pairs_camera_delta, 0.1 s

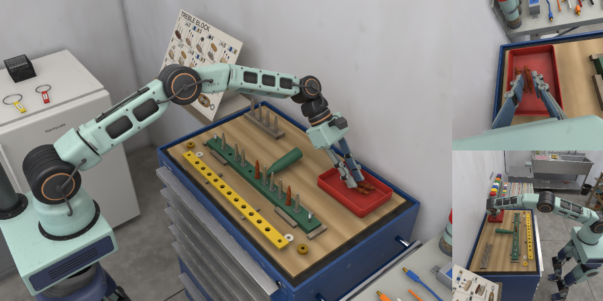R 355 75 1229, 50 86 12, -70 49 -52, 24. Base. Camera 905, -6 -78 -63

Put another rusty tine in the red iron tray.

position x=+0 y=-3 z=-2 rotation rx=+0.2 ry=-0.3 rz=+0.3 | base forward=+0 left=+0 turn_left=+0.0
